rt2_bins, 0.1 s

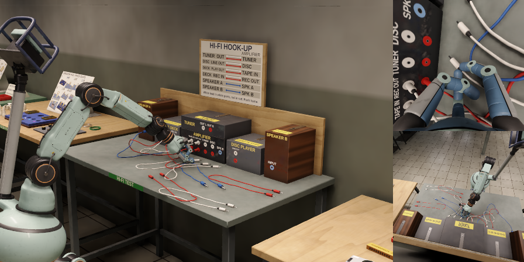R 655 -198 14, 62 -35 -70, -61 33 -72, 15, tips 0 28 100, 10 5 144, -7 3 142. Base. Camera -935 -1950 745, 66 71 -24, 73 -68 0

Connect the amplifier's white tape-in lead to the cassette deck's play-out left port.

0 128 128 132 128 128 128 253 128 128 128 128 128 128 128 128 128 128 128 128
